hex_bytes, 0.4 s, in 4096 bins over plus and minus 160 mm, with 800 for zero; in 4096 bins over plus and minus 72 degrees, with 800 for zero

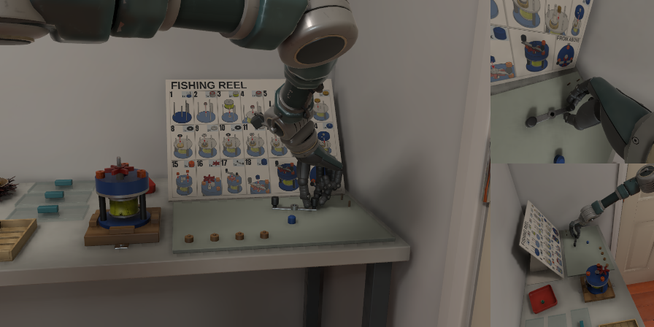R 148 330 947, -1 100 0, 74 0 67, 21, tips 15 29 125, 23 65 126, 6 65 125, -10 40 66, -21 39 60. Base. Camera 361, 0 26 97, 100 -1 0

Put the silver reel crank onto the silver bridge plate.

7FC804802800800800E7D8008528008017A18008007BA800800800800800800800800800800
